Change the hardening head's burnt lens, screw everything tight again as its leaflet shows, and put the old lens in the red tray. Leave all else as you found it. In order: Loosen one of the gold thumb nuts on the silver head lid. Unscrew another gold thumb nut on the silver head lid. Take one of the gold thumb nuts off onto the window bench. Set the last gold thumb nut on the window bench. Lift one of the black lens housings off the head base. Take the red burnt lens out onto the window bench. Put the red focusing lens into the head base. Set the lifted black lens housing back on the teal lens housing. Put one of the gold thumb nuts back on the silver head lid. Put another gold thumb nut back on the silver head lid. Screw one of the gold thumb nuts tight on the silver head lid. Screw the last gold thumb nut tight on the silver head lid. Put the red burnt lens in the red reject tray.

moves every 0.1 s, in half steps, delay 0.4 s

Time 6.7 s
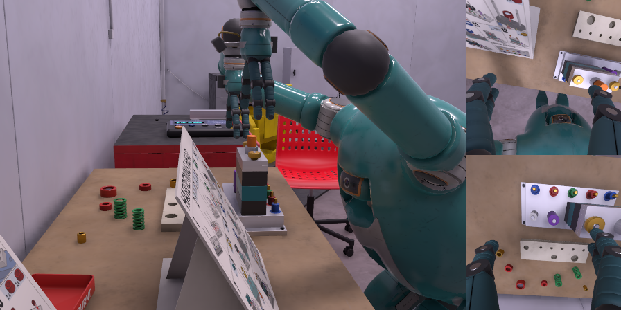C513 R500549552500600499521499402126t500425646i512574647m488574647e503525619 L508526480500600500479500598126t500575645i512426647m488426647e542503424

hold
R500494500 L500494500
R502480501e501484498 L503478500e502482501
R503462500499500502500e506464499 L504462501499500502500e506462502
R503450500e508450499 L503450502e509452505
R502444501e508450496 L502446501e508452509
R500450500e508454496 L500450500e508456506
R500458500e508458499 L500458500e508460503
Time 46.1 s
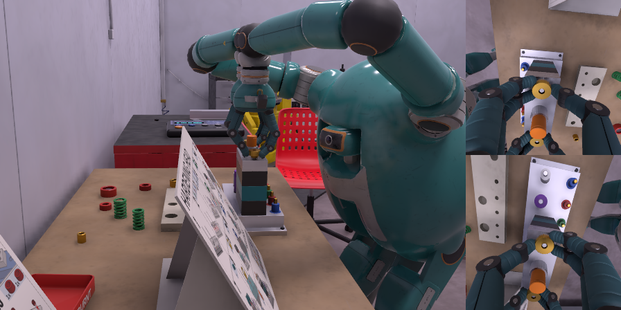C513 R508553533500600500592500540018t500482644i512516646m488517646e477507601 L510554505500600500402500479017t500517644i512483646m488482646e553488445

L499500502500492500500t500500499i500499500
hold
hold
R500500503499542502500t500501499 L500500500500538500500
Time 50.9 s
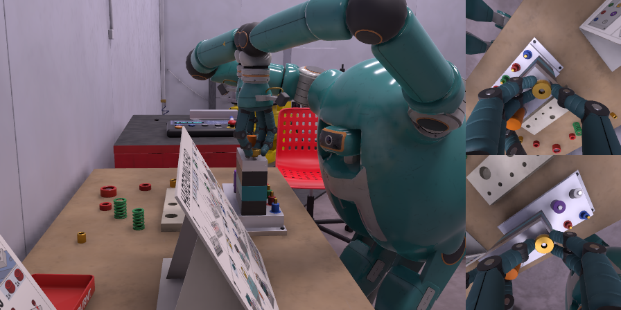C513 R508552533500600501543499590019t500481645i512516647m488517646e477511599 L510554505500600500435500424017t500517644i512483645m488482646e555484447

R499488502 L498490503
R500474503e507468508 L499478504
R500466503e511450512 L500470503
R497464508500502500500 L501470498
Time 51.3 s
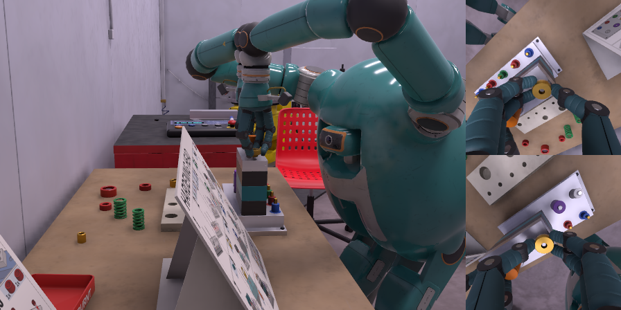C513 R508552533500600501543499590019t500481645i512516647m488517646e477511599 L510553505500600500441500419017t500517644i512483645m488482646e555483447

R488480524500512500500 L507476488500504500500t500484493i500512496m500514495
R479498539500522500500 L513480480500508500500t500488495i500509497m500511496
R475516544500526500500 L520494472500514500500
R475524544500526500500 L523504465500516500500
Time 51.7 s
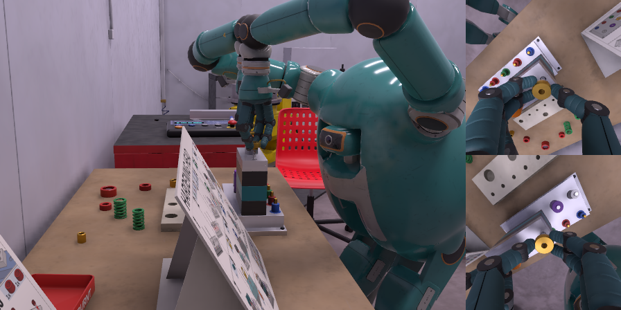C513 R508547533500600500543500590019t500481645i512516647m488517646e478505600 L510549506500600500440500420017t500517644i512483645m488482646e556482447

R474534548500530500500 L526518457498518499500
R472540554502534501500e511512573 L528528456498520499500e531516464
R468544559502534501500 L524534463500518500500e529514470
R468544559500536500500 L521540471500518500500
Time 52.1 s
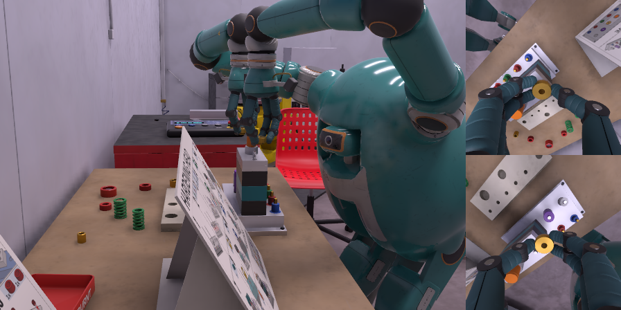C513 R504547542500600500557500582019t500481645i512516647m488517646e478504609 L514546501500600500435500424018t500518644i512483646m488482646e560482444

R471546559500536500500 L521550468500520500500
R471542556500536500500 L523560462500522500500
R470542553502534501500 L527566460500524500500
R472542552502532501500 L527564460500526500500
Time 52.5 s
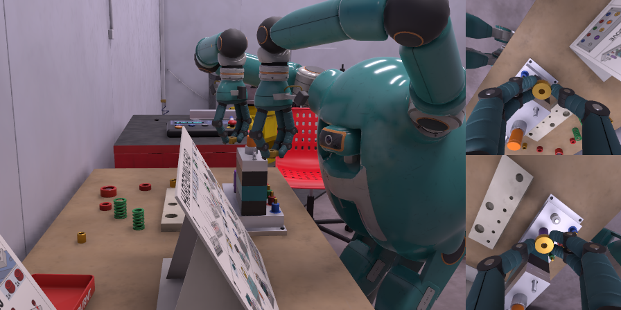C513 R497556554500600500576500565019t500481645i512516647m488517646e481507625 L520553492500600500425500434018t500518644i512483646m488482646e567485436

R472546554500534500500 L523562465500526500500
R471548556500536500500 L521560468500526500500
R474548548500536500500 L517558472500524500500e514526486
R481550536500534500500 L515556478500520500500e507522491
